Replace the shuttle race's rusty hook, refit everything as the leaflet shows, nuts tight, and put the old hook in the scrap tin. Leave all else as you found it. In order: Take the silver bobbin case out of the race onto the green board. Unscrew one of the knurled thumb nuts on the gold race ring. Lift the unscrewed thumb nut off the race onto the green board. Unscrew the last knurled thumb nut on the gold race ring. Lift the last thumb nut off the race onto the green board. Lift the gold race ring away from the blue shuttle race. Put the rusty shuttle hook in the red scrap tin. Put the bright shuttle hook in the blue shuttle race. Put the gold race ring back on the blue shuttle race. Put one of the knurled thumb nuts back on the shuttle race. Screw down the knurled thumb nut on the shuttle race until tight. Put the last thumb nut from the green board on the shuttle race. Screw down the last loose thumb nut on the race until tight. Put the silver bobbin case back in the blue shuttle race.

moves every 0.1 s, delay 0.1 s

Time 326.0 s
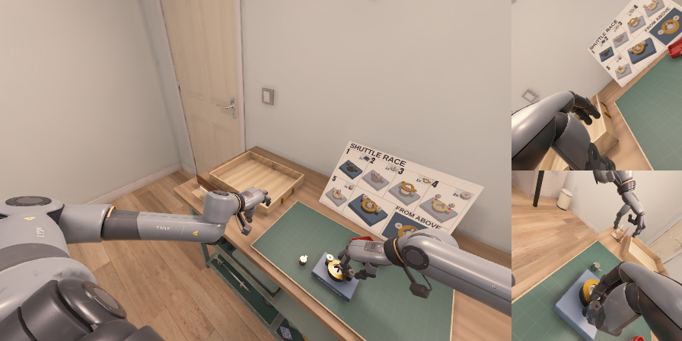C535 R568640326500600499418500557010t517534622i525560624m506560624r487540564e620560236 L501628371514594532436533430069t516496624i527411625m506411625r487460567e398569306

R501499500500526500500t504530486m500484493e504496489
R500500500500533500500t504527488i499484494m500486493r500500497e505511481
R500500500500535500500t504523491i499487495m500489495r500500497 L500500500
R500500500500535500500t506519493i499490496m500490495
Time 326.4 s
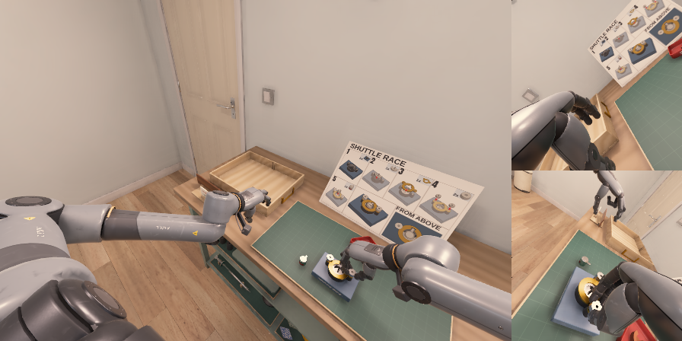C535 R568640326500600499450501587010t513534622i525559624m506561624r487540560e622564230 L501628371514594532436533430069t516496624i527411625m506411625r487460567e398569306

R500501500500535499500t508516495i499492497m500491496r500501498
R501501500500536499500t509514496i499493498m500491497r500501498
R502500500500535499500m500490496
R503500500500523499500t505516495m500488495r500501499 L502500500
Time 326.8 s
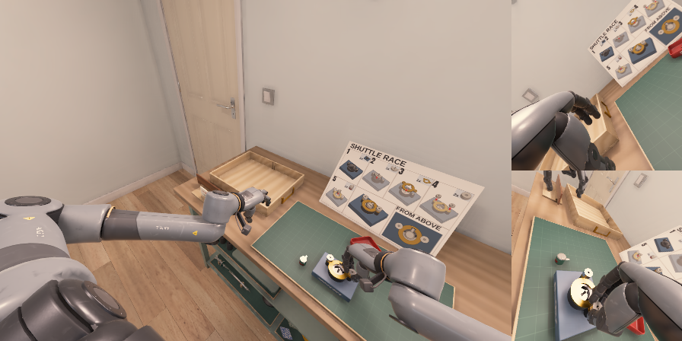C535 R568640326500600500499500600010t518534623i524557624m506563625r487541557e621575228 L501628371514594532436533430069t516496624i527411625m506411625r487460567e398569306

Rm500487494
R505501499500502500500t501514495r500501499
R505501499500501500500t500515495i500495498m500486494
hold
